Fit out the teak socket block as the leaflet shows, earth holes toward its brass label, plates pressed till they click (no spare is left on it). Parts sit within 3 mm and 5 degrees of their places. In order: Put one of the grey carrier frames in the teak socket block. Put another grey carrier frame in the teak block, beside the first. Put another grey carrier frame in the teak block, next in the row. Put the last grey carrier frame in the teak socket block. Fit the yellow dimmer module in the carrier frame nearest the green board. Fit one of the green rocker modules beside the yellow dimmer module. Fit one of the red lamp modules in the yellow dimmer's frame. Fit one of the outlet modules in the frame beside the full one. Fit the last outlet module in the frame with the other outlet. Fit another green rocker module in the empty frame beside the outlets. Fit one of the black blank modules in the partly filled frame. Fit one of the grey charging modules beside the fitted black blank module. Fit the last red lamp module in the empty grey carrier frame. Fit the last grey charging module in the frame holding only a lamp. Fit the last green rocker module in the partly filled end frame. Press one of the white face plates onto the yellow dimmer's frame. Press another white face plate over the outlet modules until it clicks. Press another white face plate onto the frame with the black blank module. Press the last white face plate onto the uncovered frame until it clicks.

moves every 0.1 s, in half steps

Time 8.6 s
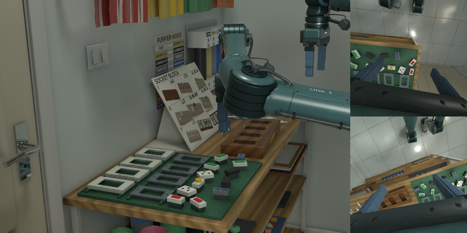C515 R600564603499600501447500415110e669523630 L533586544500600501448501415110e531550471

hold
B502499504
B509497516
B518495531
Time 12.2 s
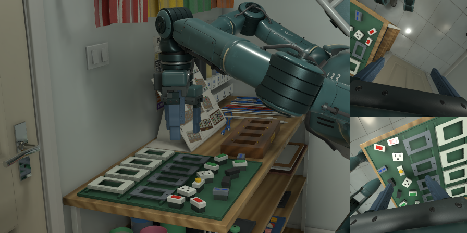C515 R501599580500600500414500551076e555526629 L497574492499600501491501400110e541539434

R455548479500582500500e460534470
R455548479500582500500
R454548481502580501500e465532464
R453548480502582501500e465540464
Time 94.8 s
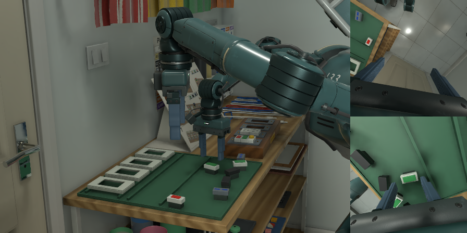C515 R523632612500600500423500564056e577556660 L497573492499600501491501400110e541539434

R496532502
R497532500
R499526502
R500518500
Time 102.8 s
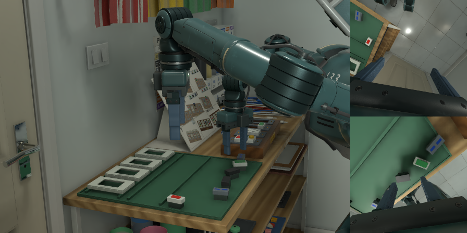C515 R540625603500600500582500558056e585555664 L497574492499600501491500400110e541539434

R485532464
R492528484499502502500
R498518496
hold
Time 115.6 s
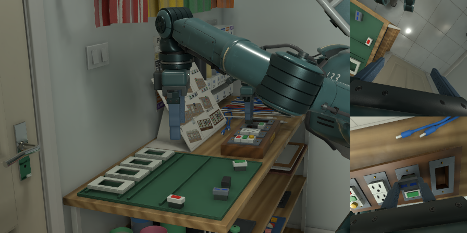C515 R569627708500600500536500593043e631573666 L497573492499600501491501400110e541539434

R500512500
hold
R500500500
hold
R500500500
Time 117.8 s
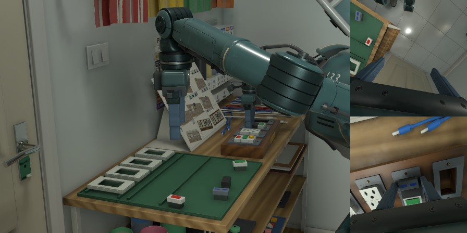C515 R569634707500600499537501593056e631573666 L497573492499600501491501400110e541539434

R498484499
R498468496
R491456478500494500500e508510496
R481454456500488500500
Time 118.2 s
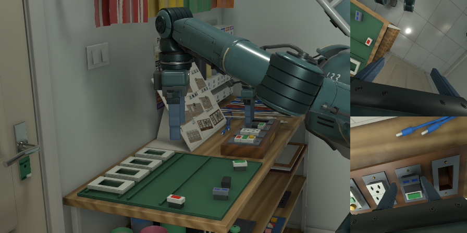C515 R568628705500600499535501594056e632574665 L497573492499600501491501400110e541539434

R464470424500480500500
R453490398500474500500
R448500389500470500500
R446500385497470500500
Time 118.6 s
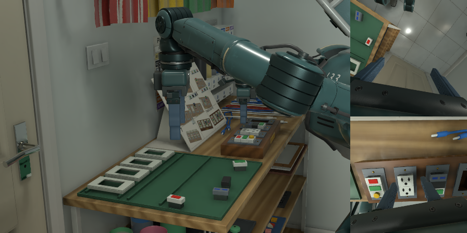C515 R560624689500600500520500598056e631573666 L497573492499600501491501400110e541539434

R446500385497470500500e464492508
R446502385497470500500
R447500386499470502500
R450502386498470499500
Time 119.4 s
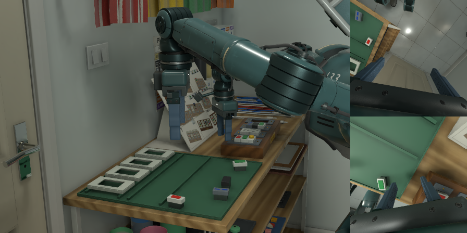C515 R535624636500600500472500596056e602562668 L497573492499600500491500400110e541539434

R447500386499470502500e392460475
R446500388498472499500
R446500388498472499500
R446500388499470502500
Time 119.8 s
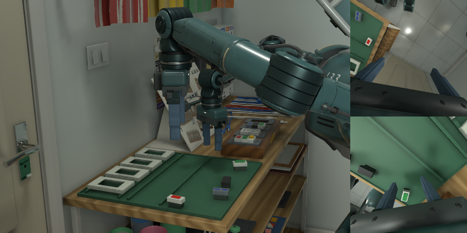C515 R523624611501600500451501587056e577555660 L497573492499600501491500400110e541539434

R448500389499470502500
R448500389499470502500
R446500388499470502500e411492419
R446502388499470502500e416492408
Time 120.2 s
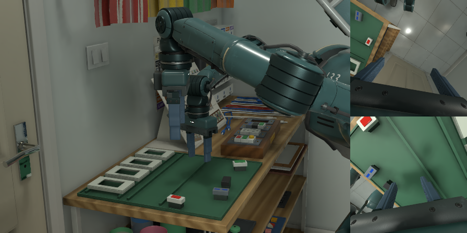C515 R511624587501600500432501574056e556553644 L497573492499600500491500400110e541539434

R446500388499470502500
R447500391499470502500
R449502397499472502500
R453504408499476502500
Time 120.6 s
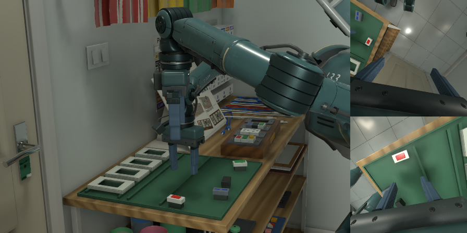C515 R499624562501600500418501557056e541554623 L497573492499600501491500400110e541539434

R467518433499482502500
R480530463499490502500
R489530484
R495522496502498501500
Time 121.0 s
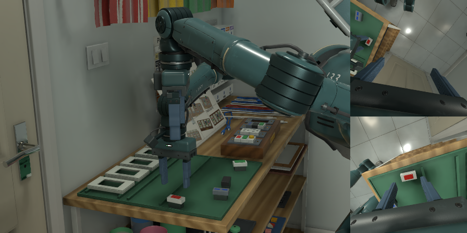C515 R494629552501600499413501549056e536558612 L497573492499600501491500400110e541539434

R498512499
hold
hold
hold
hold
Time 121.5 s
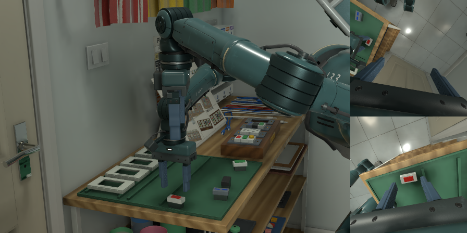C515 R494631552500600500412500548056e536559612 L497573492499600501491501400110e541539434

R500510503
R500522503
R502532501498502499500
R500532500
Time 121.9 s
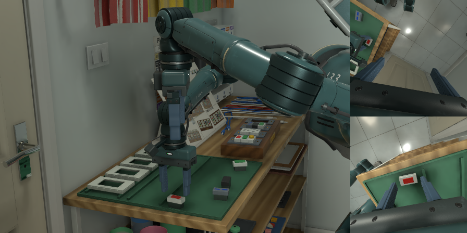C515 R494635552501600500413501549056e536561612 L497573492499600501491501400110e541539434

R500526500499500502500
R500516500
R500508500
hold
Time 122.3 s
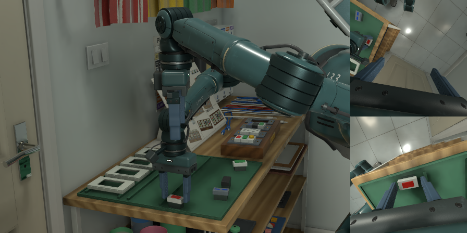C515 R494639552500600499413500549056e536563612 L497573492499600501491501400110e541539434

hold
hold
R500500500500500500460
R500500500500500500460
R500500500500500500460
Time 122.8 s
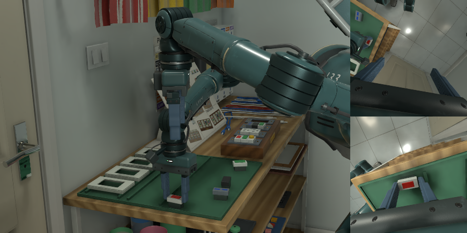C515 R494639552500600499413500549046e536563612 L497573492499600501491501400110e541539434

R500500500500500500460
R500500500500500500490
R500500500500500500490
R500490500500500500490
R500474500
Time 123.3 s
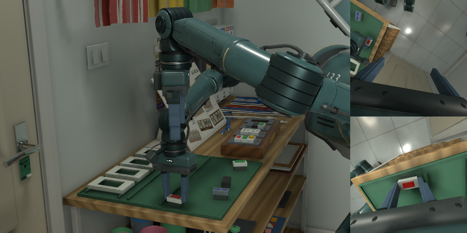C515 R494639552500600499413500549043e536563612 L497573492499600501491501400110e541539434

R500448503
R501422506e507452510
R514420528500506500500
R539448569501518498500
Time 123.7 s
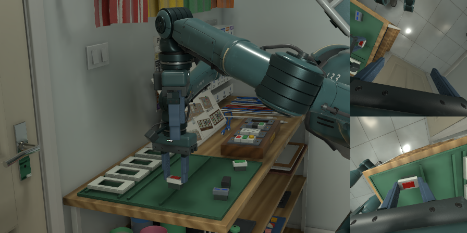C515 R496624555499600499414500550043e538554616 L497574492499600501491501400110e541539434

R553474599501526498500
R560490614501526498500
R561498615501526498500
R563500616501528498500
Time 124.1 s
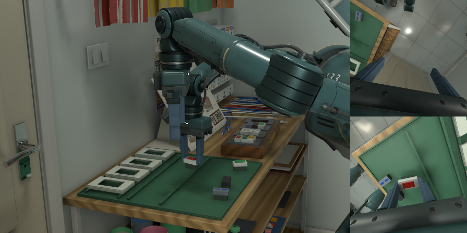C515 R508620578499600499425500566043e551551639 L497573492499600501491501400110e541539434

R561502615501528498500
R561502612500528497500e597506584
R560500614501528498500e606508576
R560500614501526498500e610516564
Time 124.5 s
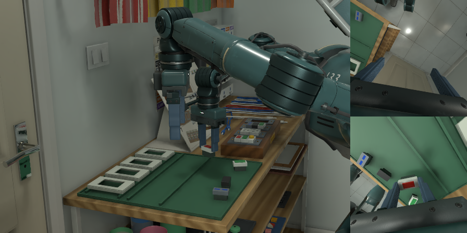C515 R522620603499600499441500581043e573552657 L497573492499600501491501400110e541539434

R561502615501526498500
R561502615501528498500
R560500614501528498500
R559500616501526498500
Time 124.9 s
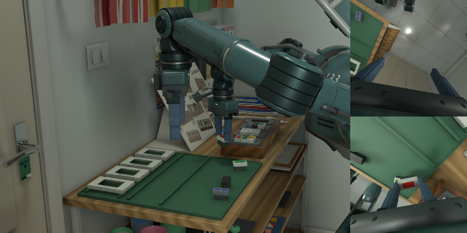C515 R534620625499600499456501590043e599560668 L497573492499600501491501400110e541539434

R560500617503526500500
R560502617503528500500
R559502616501528498500
R559500618501528498500
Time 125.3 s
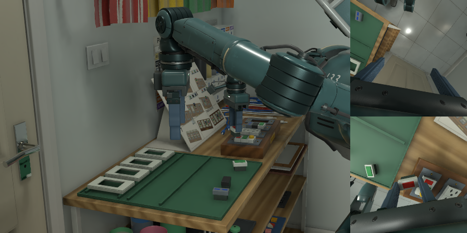C515 R549620653499600499478501598043e623570668 L497573492499600501491501400110e541539434

R561500620503528500500e569536481
R560500617503526500500
R560502617501526498500
R561502620502528497500e531514488
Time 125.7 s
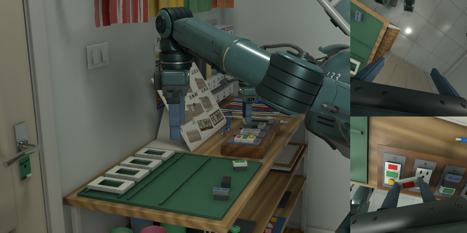C515 R561620675499600499496501600043e636576664 L497573492499600501491501400110e541539434

R559500618503528500500e519514491
R560498617503526500500e511504496
R560498617503526500500e499496502
R561500620503528500500e488494506
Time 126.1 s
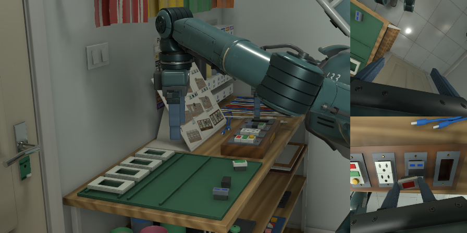C515 R577620703499600499519501598043e639577662 L497573492499600501491501400110e541539434

R557500612503526500500
R549500596504522498500
R535512571504516498500
R517532538503508500500
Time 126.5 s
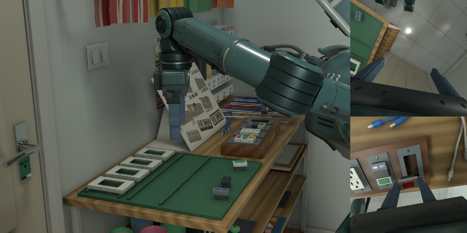C515 R587621721500600499534501594043e634575664 L497573492499600501491501400110e541539434

R506540515
R502532504
R502518501
hold
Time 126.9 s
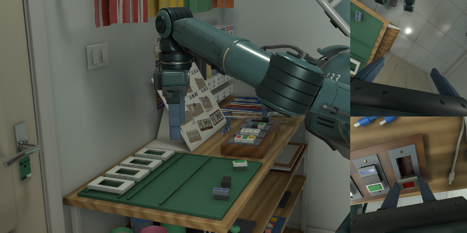C515 R588628724500600500536500593043e634575665 L497573492499600501491501400110e541539434

hold
hold
R499502502
R499506502498500499500
R497510500
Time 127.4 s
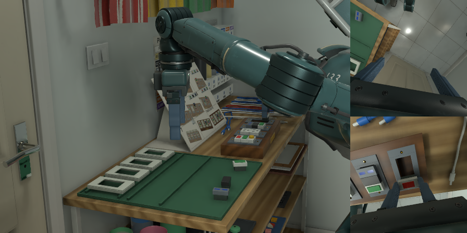C515 R588629725500600500536500593043e633574665 L497573492499600501491501400110e541539434

R498510499e498508499
R500510500
R500510500
R501510498
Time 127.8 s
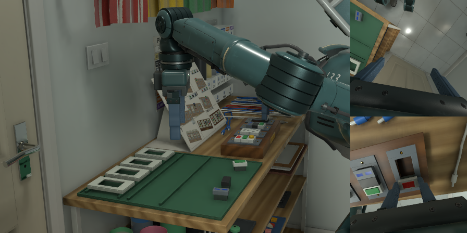C515 R588632724500600500536500593043e633575665 L497573492499600501491501400110e541539434

R501508498
R502510501
R502510501499500502500
R500508500
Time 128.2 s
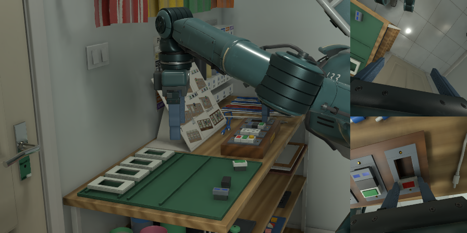C515 R588634724500600499536501593043e633575665 L497573492499600501491501400110e541539434

hold
hold
hold
R500502500500500500513
hold
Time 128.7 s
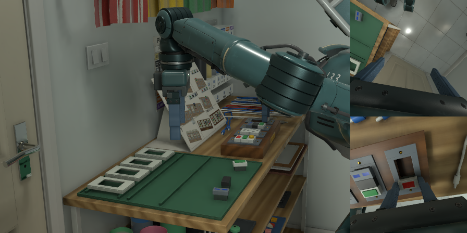C515 R588634724499600499536501593045e633576665 L497573492499600501491501400110e541539434

hold
hold
R500490500
R500474500
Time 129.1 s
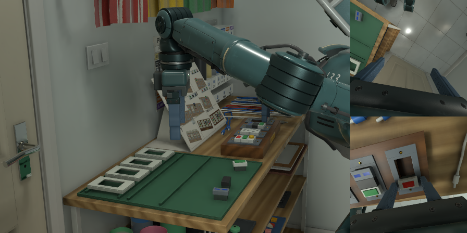C515 R588632724499600499536501593056e633575665 L497573492499600501491501400110e541539434

R496460489500496500500
R488452469500490500500
R476460438501482498500e528512489
R463482405500474500500e534522485
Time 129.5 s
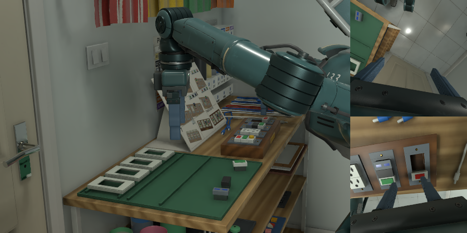C515 R584624715500600500527500596056e637576663 L497573492499600501491500400110e541539434

R457496386497468500500e535516483
R456502378497464500500e528512486
R456502378498464499500e516506492
R457502381498466499500e508504496
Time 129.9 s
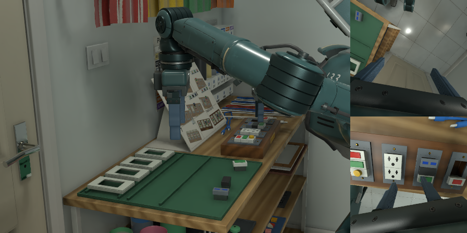C515 R575623689500600501500499600056e643579660 L497573492499600501491500400110e541539434

R457502381497466500500e496500502
R454502377497464500500e484494508
R456500378497464500500e473492513
R456500378497466500500e462486517
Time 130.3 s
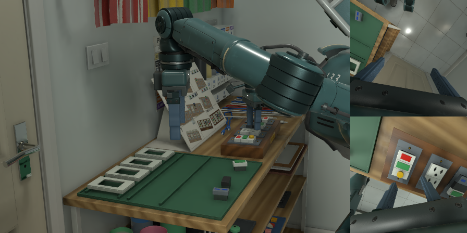C515 R565623663500600501474499597056e640578662 L497573492499600501491500400110e541539434

R455502379497466500500e449478522
R455502379497464500500e432470524
R455500379497464500500e419462525
R458502379497466500500e402456522
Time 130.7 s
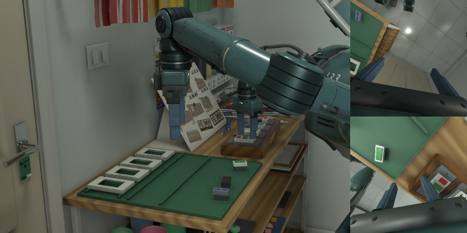C515 R554623637500600501450499586056e626572667 L497573492499600501491500400110e541539434

R458502379497466500500e386448513
R457500381498464499500e373442503
R455500379498464499500
R457502381497466500500
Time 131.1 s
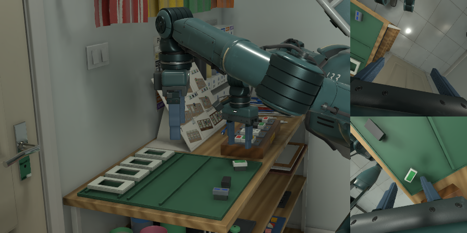C515 R545623612500600501429499570056e598559667 L497573492499600500491500400110e541539434

R458502382497466500500
R455500379497466500500
R455500379498466499500e368470422
R455502379498466499500e379472408
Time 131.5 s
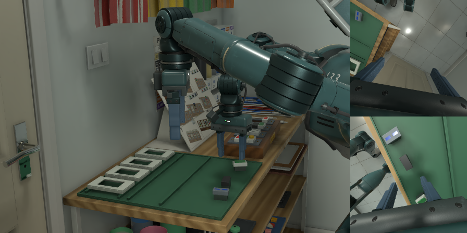C515 R535623586500600500413500549056e568551654 L497573492499600500491500400110e541539434

R456502385497466500500
R460504393497468500500
R467512413499474502500
R478526442499482502500
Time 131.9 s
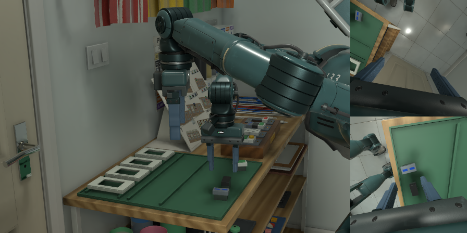C515 R528625567500600500405500531056e549550635 L497573492499600501491500400110e541539434

R487532470
R494528488
R498516496
R498506499
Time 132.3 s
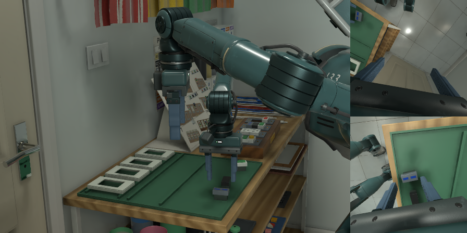C515 R526630562500600500404500528056e545553631 L497573492499600501491500400110e541539434

hold
hold
R499512502500498500500
R499524502
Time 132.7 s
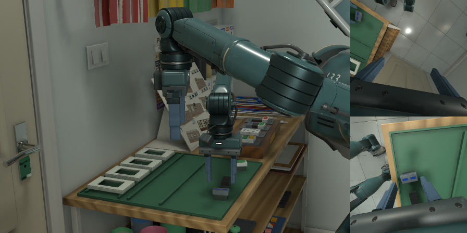C515 R526632563500600500404500527056e545554631 L497573492499600501491501400110e541539434

R497534500
R497534500
R500528500e495508494
R500518500
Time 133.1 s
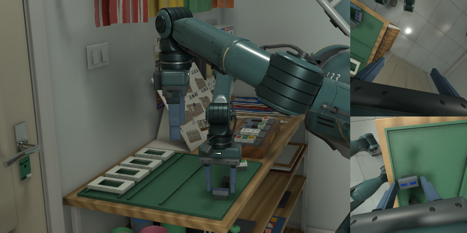C515 R525639563500600500404500527056e544557630 L497573492499600501491501400110e541539434

R500508500
hold
hold
R500500500500498500460
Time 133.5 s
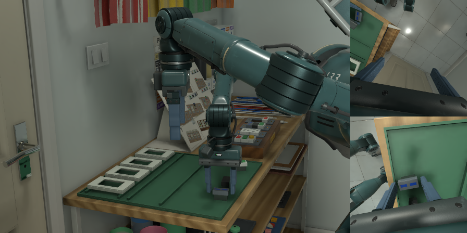C515 R525639563500600500404500527055e544557630 L497573492499600501491501400110e541539434

R500500500500498500460
R500500500500500500460
R500500500500500500460
R500496500500500500490
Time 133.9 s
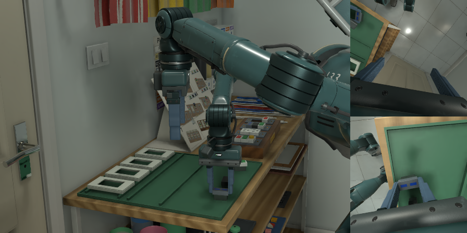C515 R525639563500600500404500526043e544557630 L497573492499600501491501400110e541539434

R500484500500500500490
R500464500500500500490
R499438502
R501420508500502500500
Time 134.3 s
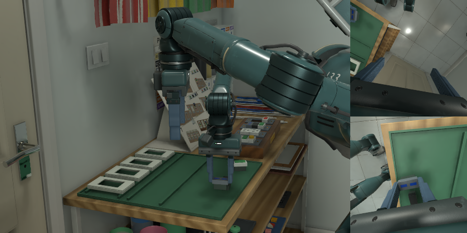C515 R525629563500600500404500527043e545554631 L497573492499600501491501400110e541539434

R513430542500514500500
R526454579501524498500
R535478603501530498500e580490587
R539494616501534498500e597504591
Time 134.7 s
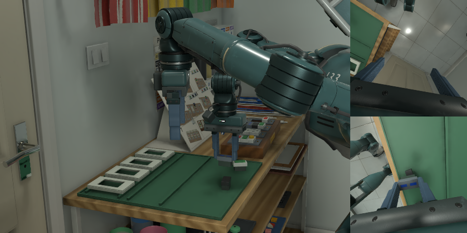C515 R532620581500600499410500544043e558548646 L497574492499600501491501400110e541539434

R539500619501536498500e609518588
R539500619501536498500e621526582
R541502620501534498500e627532567
R541502620503534500500
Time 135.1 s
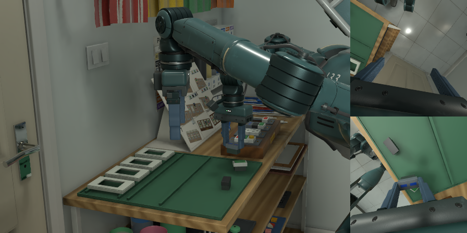C515 R541620607500600499425501566043e584554663 L497574492499600501491501400110e541539434

R538500620503536500500
R538500620501536498500
R538502620501534498500
R539502621503534500500
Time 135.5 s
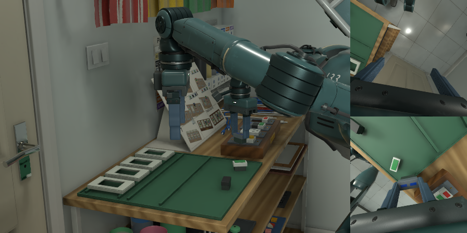C515 R550620633500600499445501584043e613566669 L497573492499600501491501400110e541539434

R538502623503536500500
R538502623503536500500
R538500623503534500500e566534482
R538500623503534500500e550530483
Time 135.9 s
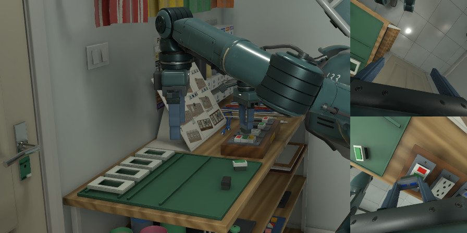C515 R559620659499600499469501595043e632575665 L497573492499600501491501400110e541539434

R539502626503536500500e536524485
R539502626501536498500e526514489
R540500624502534497500e511504496
R540500624504534498500e500500500
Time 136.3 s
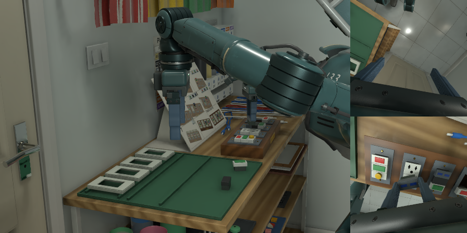C515 R568620686500600499495501600043e638578663 L497574492499600501491501400110e541539434

R540500624503536500500e496496502
R540500624503536500500e485490506
R540500624504534498500e474484511
R537498622504534498500e462480514
